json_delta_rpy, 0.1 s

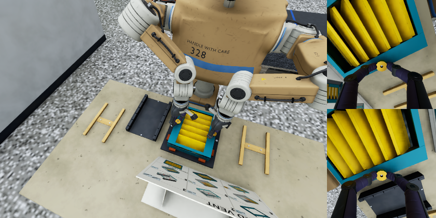R 323 -66 72, 0 0 -100, 89 -46 0, 17, tips 0 -17 145, 0 17 145. L 325 106 73, 0 0 -100, -89 46 0, 19, tips 0 19 145, 0 -17 145. Base. Camera 709 12 740, -53 -21 -82, -36 93 -1

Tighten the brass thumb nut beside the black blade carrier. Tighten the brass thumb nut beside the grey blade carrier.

{"right": {"rotation": {"roll": 0.0, "pitch": 0.0, "yaw": -10.6}, "grip": 0.02, "thumb": {"thumb_x": 0.0, "thumb_y": -5.6, "thumb_z": 3.7}, "index": {"index_x": 0.0, "index_y": 8.9, "index_z": 5.9}}, "left": {"position": {"x": -0.5, "y": -0.7, "z": 0.5}, "rotation": {"roll": -0.4, "pitch": -0.4, "yaw": -10.6}, "grip": 0.03}}
